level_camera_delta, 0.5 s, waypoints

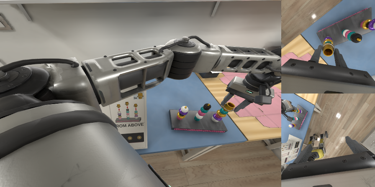R 437 -7 -76, 0 100 0, 72 0 -70, 110. L 387 357 254, 0 100 0, -76 0 64, 40. Base. Head 44 48. Camera 515, 0 74 67, 100 0 0

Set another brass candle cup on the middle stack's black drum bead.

L480442511500479501500 B500500500 E500500
